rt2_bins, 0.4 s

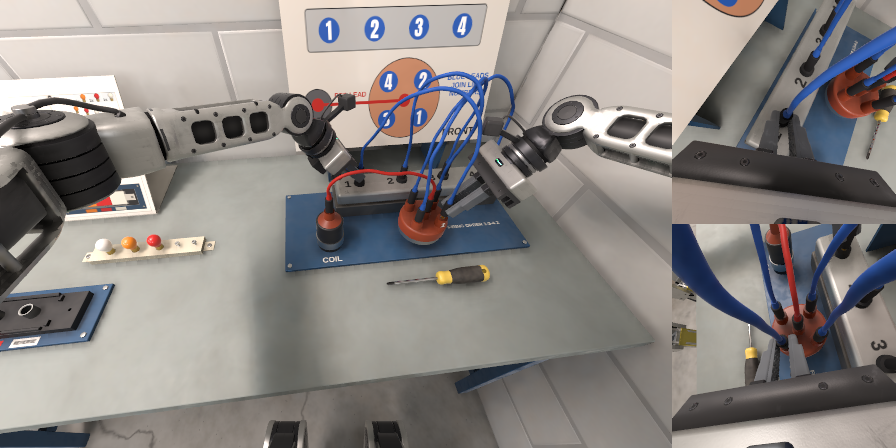R 469 -222 921, -8 62 -78, 99 11 -1, 14. L 579 -46 910, 23 -58 -78, -93 -38 1, 14. Base. Head 0 50. Camera 116 0 1293, 64 0 -77, 0 -100 0

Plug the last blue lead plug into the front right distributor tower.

0 128 128 128 128 128 128 254 127 130 116 132 131 132 255 128 128 128 128 128
